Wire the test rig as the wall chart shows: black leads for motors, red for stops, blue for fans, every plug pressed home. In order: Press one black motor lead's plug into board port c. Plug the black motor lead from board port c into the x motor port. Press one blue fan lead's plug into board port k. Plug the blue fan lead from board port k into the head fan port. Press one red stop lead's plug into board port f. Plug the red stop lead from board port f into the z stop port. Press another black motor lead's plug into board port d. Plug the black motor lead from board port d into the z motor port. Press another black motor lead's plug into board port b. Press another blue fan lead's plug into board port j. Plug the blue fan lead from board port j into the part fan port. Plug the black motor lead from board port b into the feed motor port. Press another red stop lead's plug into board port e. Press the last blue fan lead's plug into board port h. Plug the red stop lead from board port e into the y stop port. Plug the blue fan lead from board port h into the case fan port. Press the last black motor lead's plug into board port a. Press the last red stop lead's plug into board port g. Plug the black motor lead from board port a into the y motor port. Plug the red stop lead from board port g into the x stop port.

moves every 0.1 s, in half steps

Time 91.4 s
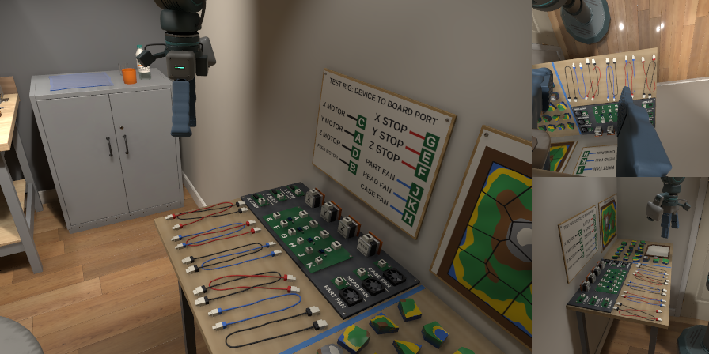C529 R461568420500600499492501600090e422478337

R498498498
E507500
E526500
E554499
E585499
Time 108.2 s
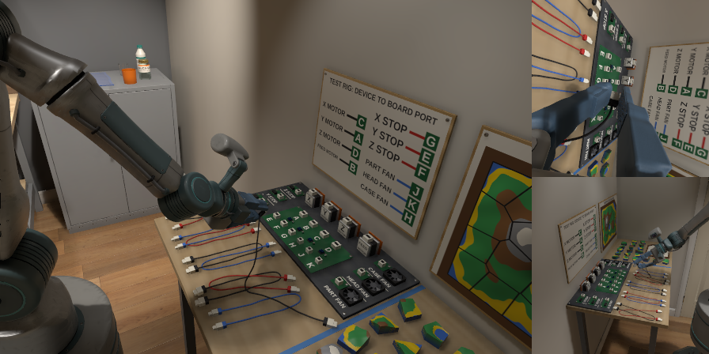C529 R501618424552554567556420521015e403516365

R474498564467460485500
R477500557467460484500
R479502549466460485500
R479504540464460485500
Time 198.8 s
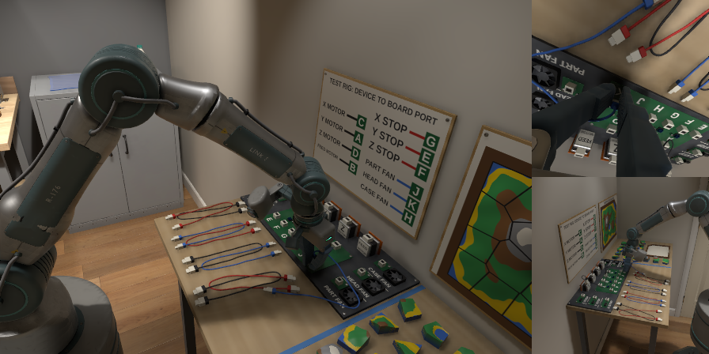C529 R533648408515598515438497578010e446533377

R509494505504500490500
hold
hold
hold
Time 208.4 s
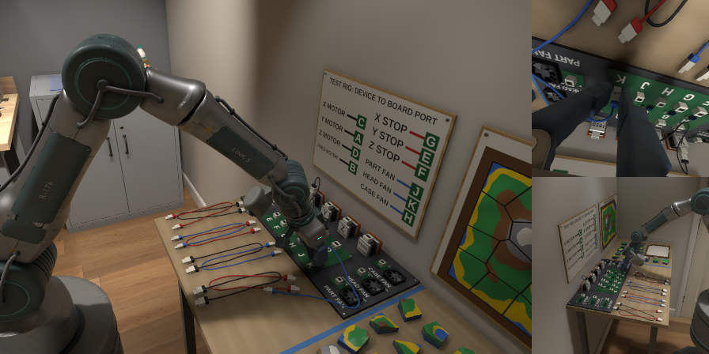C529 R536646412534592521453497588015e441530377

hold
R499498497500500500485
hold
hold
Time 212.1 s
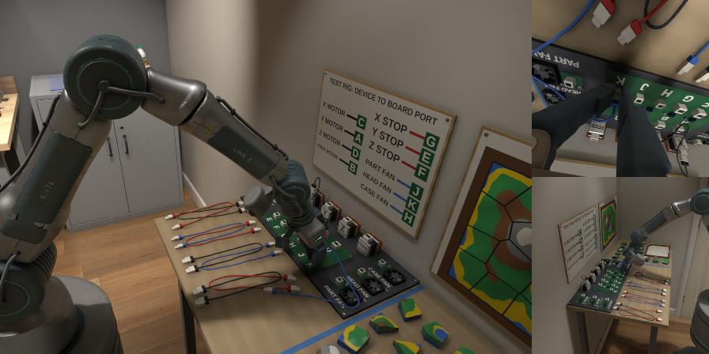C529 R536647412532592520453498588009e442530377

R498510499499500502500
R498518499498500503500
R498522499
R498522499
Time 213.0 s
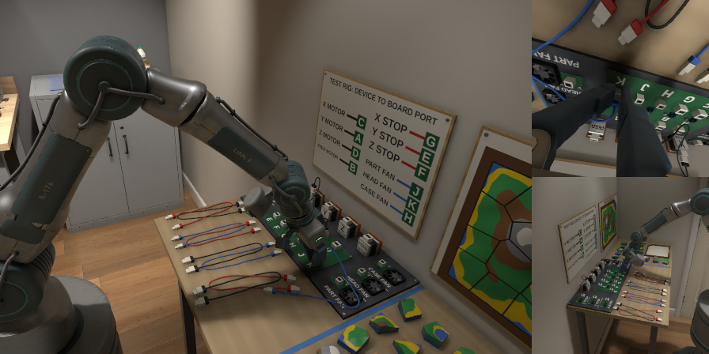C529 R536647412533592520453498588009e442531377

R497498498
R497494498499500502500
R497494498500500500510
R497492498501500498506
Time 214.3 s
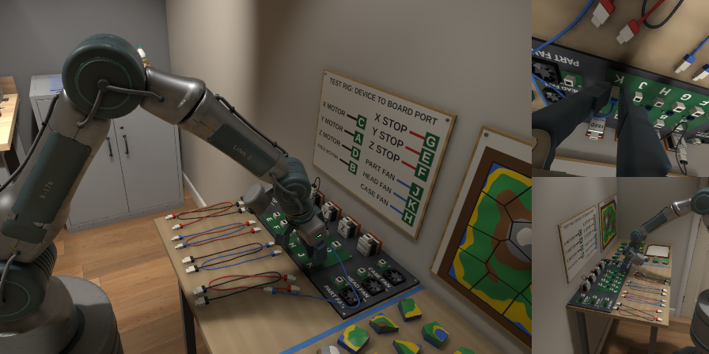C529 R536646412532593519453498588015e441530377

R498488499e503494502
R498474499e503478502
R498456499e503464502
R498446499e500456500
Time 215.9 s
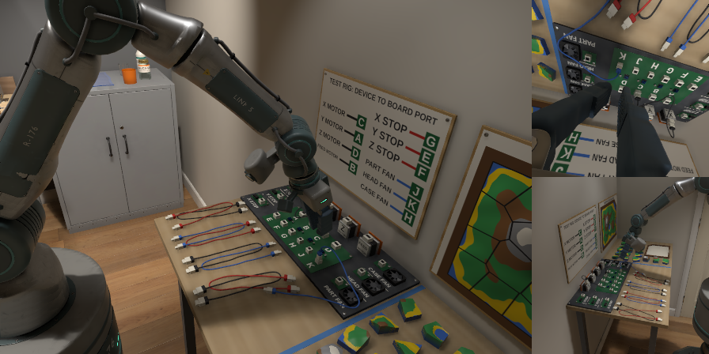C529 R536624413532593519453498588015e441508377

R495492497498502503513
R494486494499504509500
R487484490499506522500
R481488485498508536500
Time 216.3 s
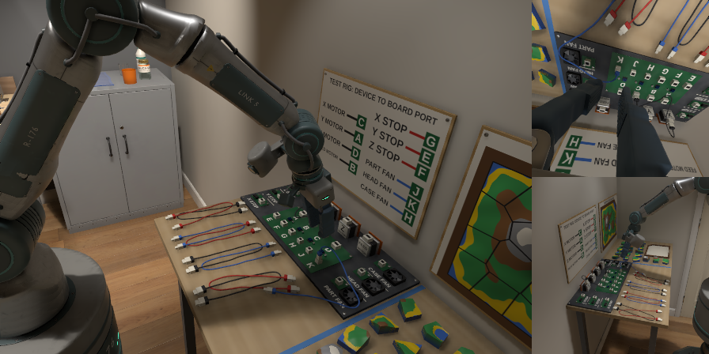C529 R534622411522596518456494590028e442508377

R473496479497512547500
R464500471496516557500
R456508466494516564500
R453514462494516567500
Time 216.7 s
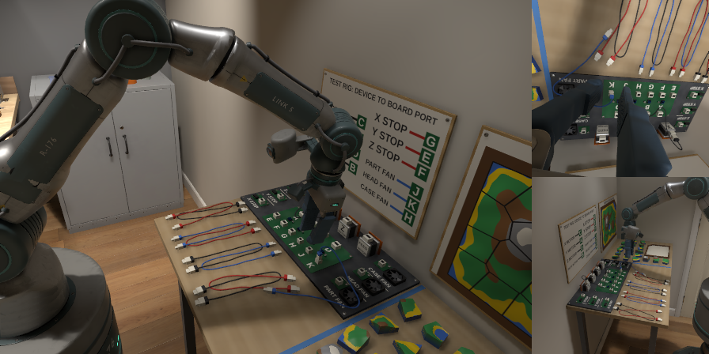C529 R527623406484598514471482594028e452515377

R452522462495518567500
R451528462495518568500
R449534459495518568500
R449540461496518568500
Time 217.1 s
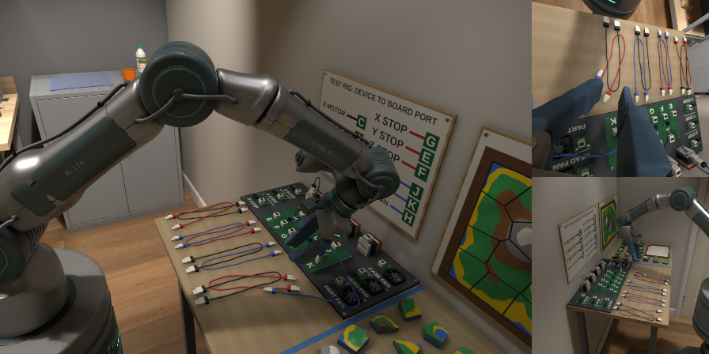C529 R517629398442580516494477597028e469531375

R450546464494516565500
R451550467496514561500
R458548474496512552500
R469544480498512539500
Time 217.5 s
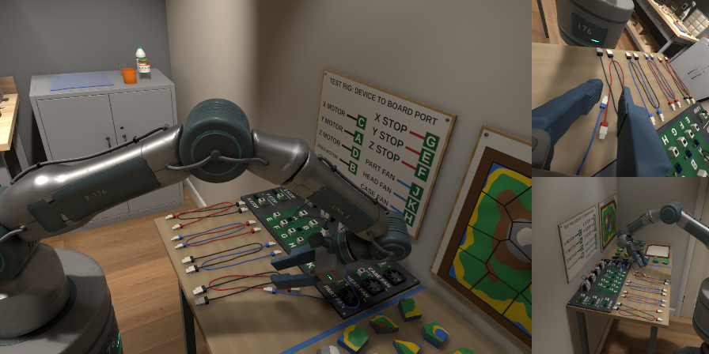C529 R509639392417552521513482597028e482551371

R485536488498506524500
R500530494
R504520501
R500510500500500500500
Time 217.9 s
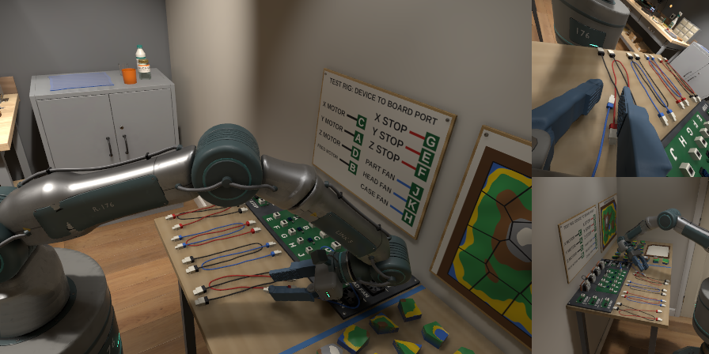C529 R509645391414546522516483597028e486561370

R496502499
R496500499
R498500501
hold
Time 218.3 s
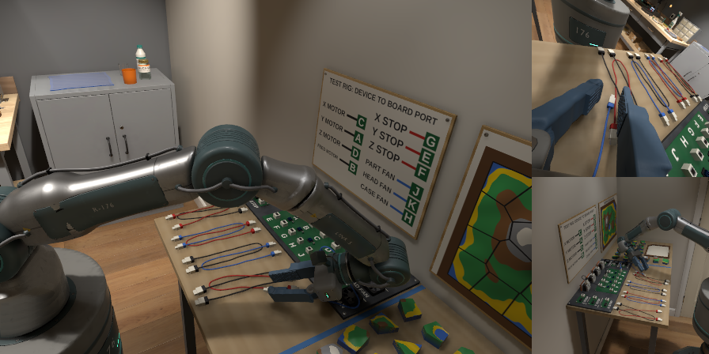C529 R508645391414546522516483597028e486561370

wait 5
R496496501
hold
hold
hold
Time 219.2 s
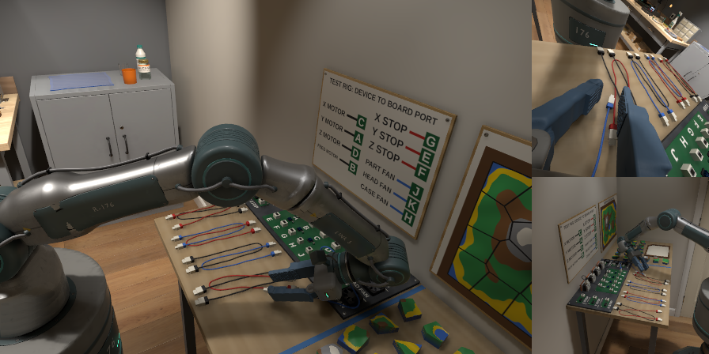C529 R508645391414546522516483597028e486561370

R497500499500500500487
R497502499503500501500
R496506499505498502500
R496508499
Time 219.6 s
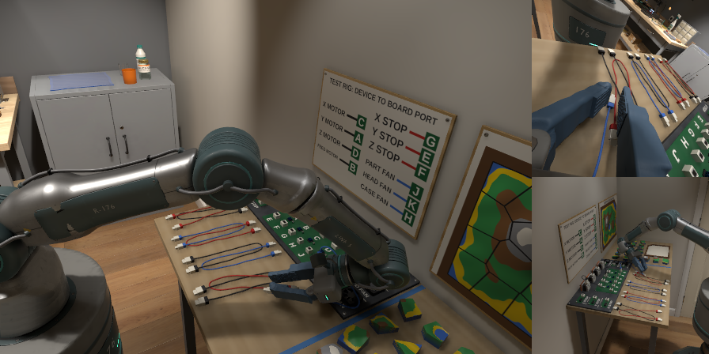C529 R508646391413544522516482597015e486562370

R494510502
R492508503
R492508501
R494506500
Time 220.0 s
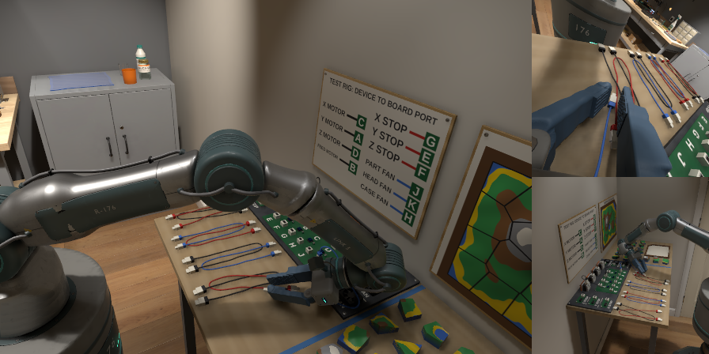C529 R507649391413544522516482597015e487563370

R494506500
R494504500
R494504500
R494504500
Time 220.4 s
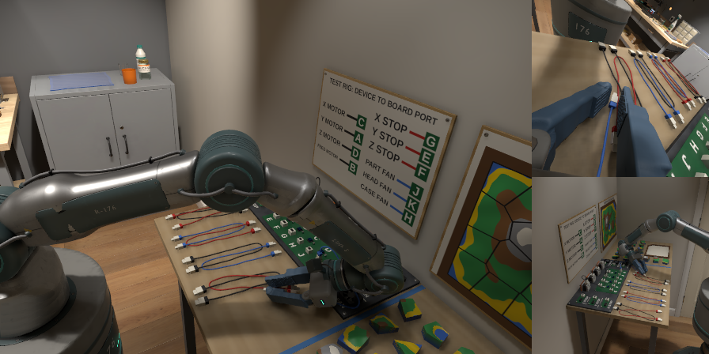C529 R506650391413544522516482597015e487564370

R494506500
R494506500
R497496499
hold
R498498501
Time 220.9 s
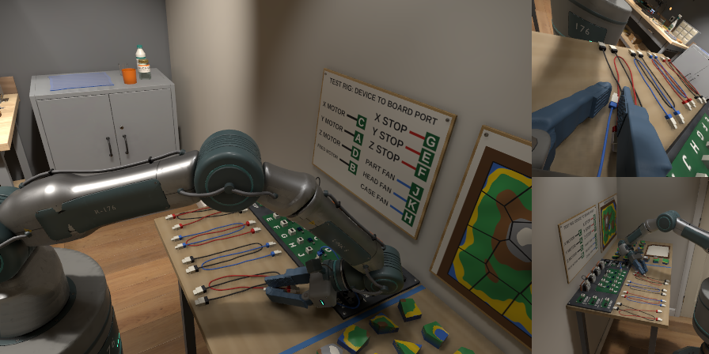C529 R506650391413544522516482597015e487563370

hold
hold
hold
R497498499500500500484
R497500499
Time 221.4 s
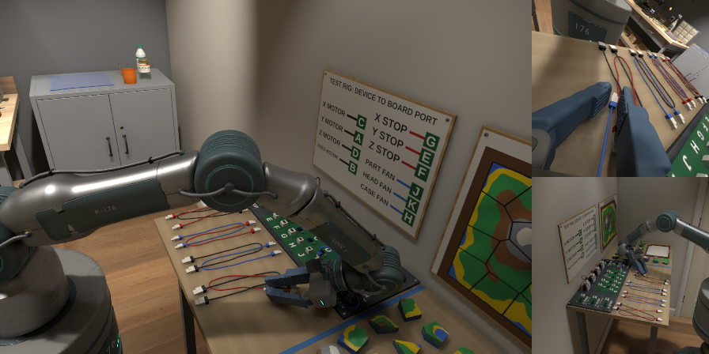C529 R506650391413544522516482597015e487564370

hold
hold
hold
hold
R497494499
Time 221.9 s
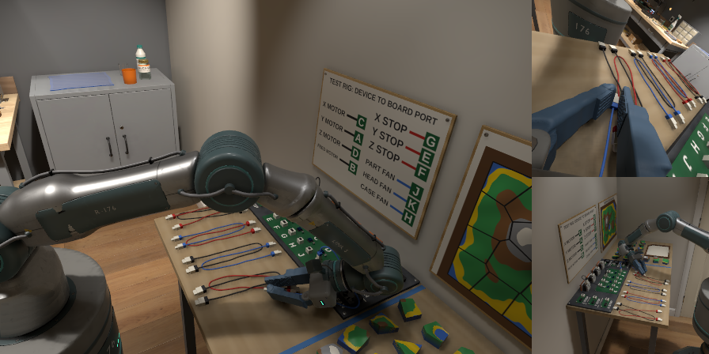C529 R506650391413544522516481597009e487564370

R497488499
R498482501
R498480501
R498484501
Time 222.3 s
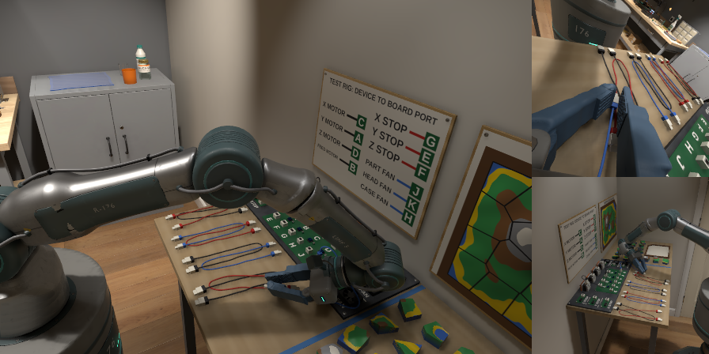C529 R506647391413544522516482597009e486562370

R497490499
hold
hold
hold
R498486501
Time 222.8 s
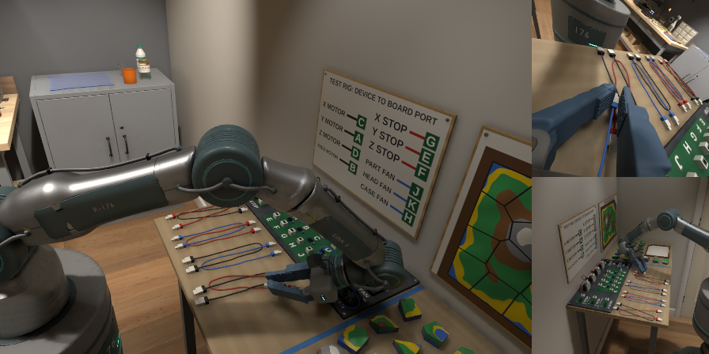C529 R506646391413544522516482597009e486561370

R500474500501498497500
R507462502504494486500
R518458504505490473500
R535460509507488459500
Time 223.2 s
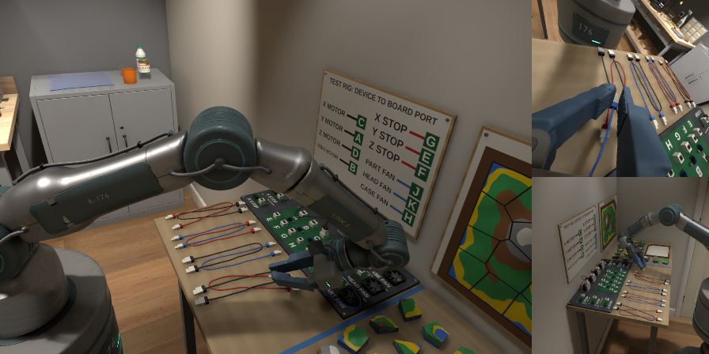C529 R509639392418554520508477597009e483554371

R546464511508486452500
R554472512508484450500
R559478512509484449500
R564486514509484449500
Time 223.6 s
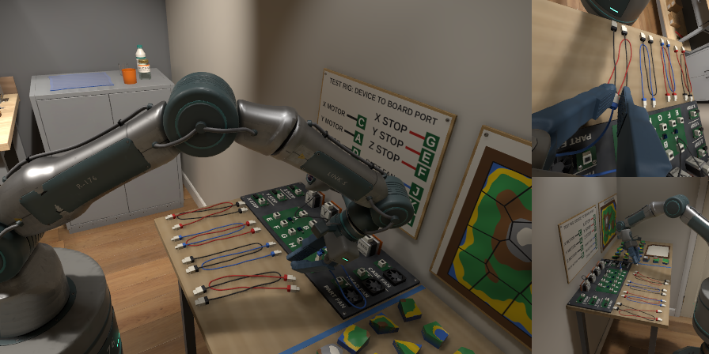C529 R521635394440579516488472595009e476541373

R565488514510484448500
R565492513510484449500
R566494515509484448500
R567498516508484450500
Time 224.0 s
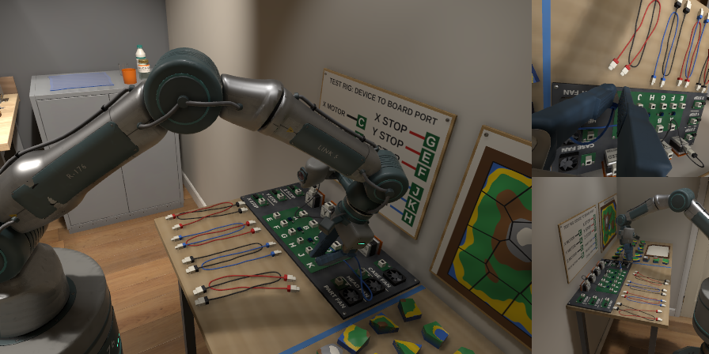C529 R535634398469594516466473590009e470533374

R567500515509484448500
R567504514510484449500
R565506512511484447500
R562510513509484450500
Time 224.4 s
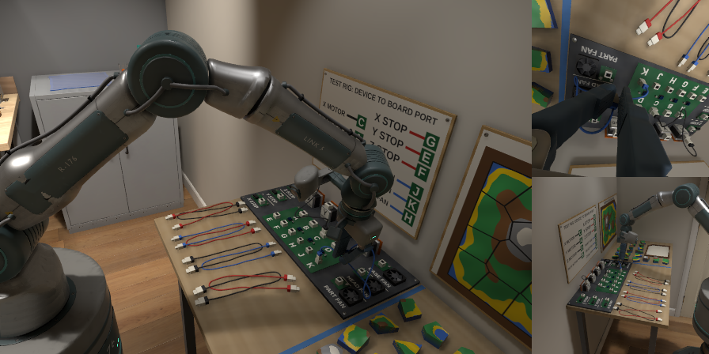C529 R549635401502598522447483583009e466527374

R557510512510486452500
R549514510509488455500
R538516507508490464500
R525520503504494476500
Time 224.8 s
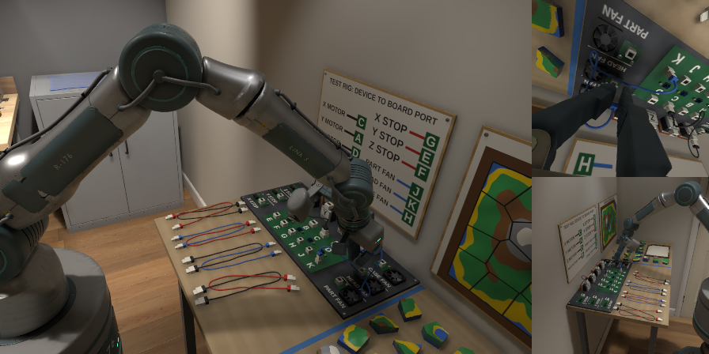C529 R559639403527592528437495577009e464525373

R516524501501498487500
R506520500
R500512500501500499500
R497506500
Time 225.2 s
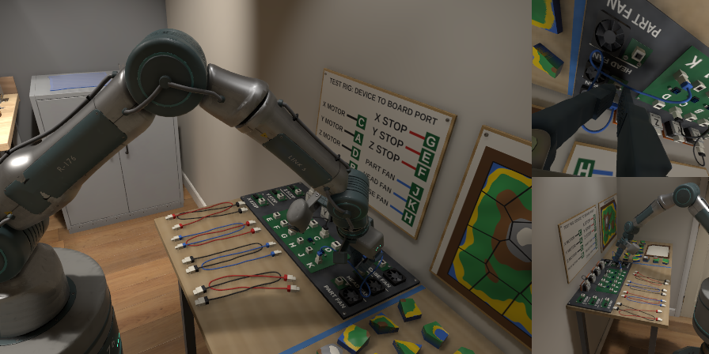C529 R561643403530591529436497577009e465526373

R497504500
R497502500
hold
hold
R499498499
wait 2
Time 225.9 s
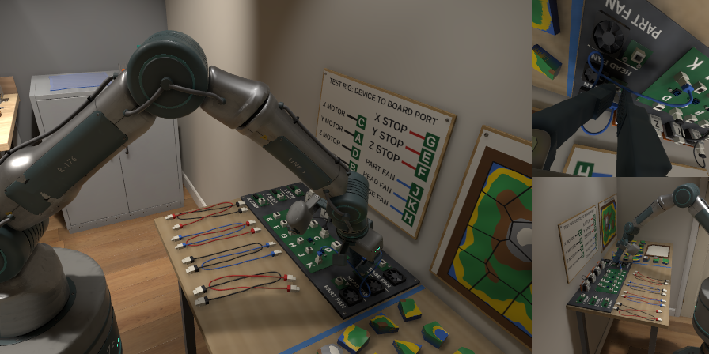C529 R561644403530591529436496577009e466527373

hold
R497502500504494496500
R499508499505488491500
R499510499
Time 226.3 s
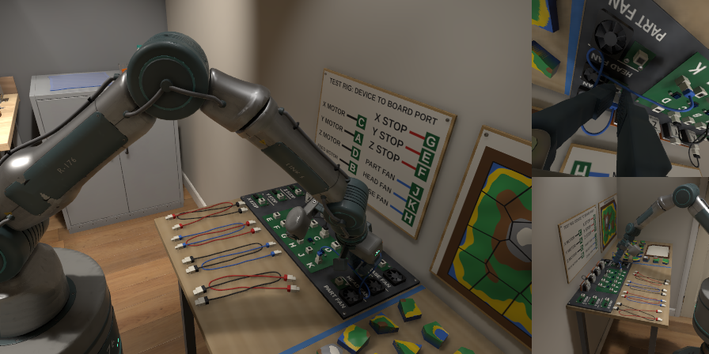C529 R561645403531590532433497574009e466527372

R499506499501496499500
R497504500
R499504499
R497506500
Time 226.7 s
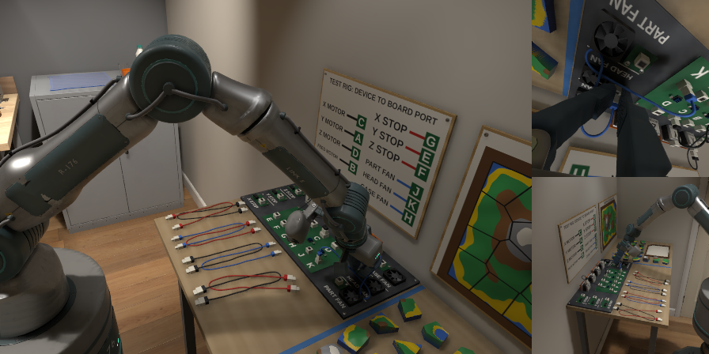C529 R561646403531589533432497573009e467528372

R497506500
R497508500
R497512500
hold
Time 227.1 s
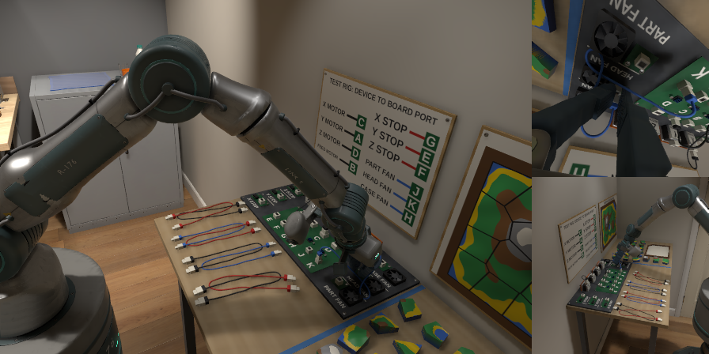C529 R561646403532589533432497573009e467528372

hold
R497500500499500501500
R497490500
R497486500
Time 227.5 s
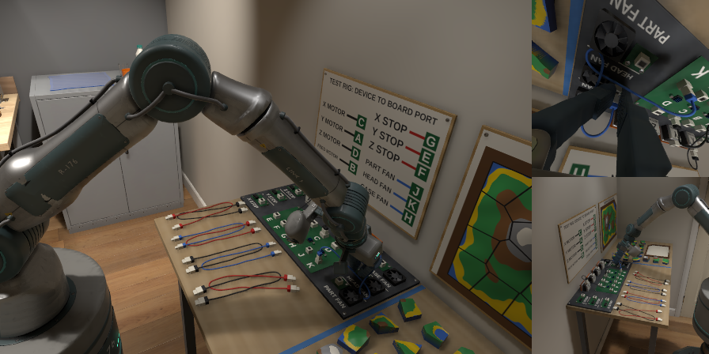C529 R561646403531589533432497573009e467528372

R496484499
hold
R499494499
hold
